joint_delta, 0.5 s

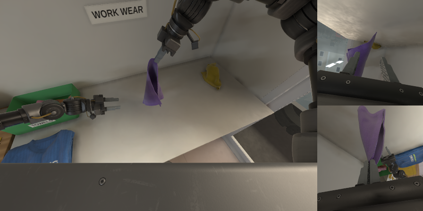R joints 111 18 -86 95 -67 20 87, 538 5 403, 9 49 -87, -100 2 -9, 2. L joints 60 69 -95 109 -5 20 57, 486 246 149, 34 -86 -37, 93 37 0, 50. Torso joints 763. Base. Head 0 56. Camera 121 0 666, 56 0 -83, 0 -100 0

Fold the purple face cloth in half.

R493505512500492503555502 B500500500
